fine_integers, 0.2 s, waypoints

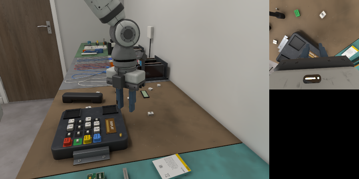R 550 -65 73, 0 0 -100, 55 -84 0, 32. Base. Camera 370 -506 339, 39 83 -40, 90 -43 0
55045,-6512,7347,30079,8939,9,3240,0,0,0

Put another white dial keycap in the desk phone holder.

61084,-5421,6564,28507,13168,155,3240,-25,0,0
